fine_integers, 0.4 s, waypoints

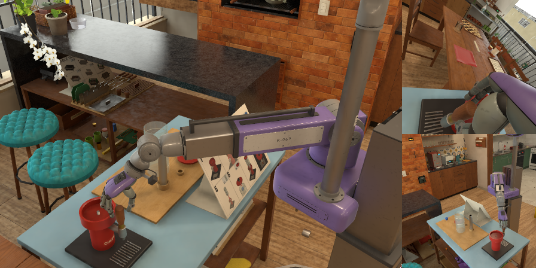R 402 624 219, -1 0 -100, 39 92 -1, 39, tips 15 21 122, 21 75 123, 4 74 123, -13 74 119, -28 76 107. Base. Camera -422 1083 1096, 60 -59 -54, -70 -72 1
40162,62400,21910,-6260,-30725,81,3857,1532,2085,12179,2147,7452,12275,385,7433,12295,-1261,7430,11909,-2773,7614,10746,0,0,0

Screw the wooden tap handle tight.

40162,62400,21910,-6682,-30700,8,2503,1533,2910,12180,2147,6652,12275,385,6503,12294,-1261,6622,11909,-2770,6677,10750,84,-40,-1
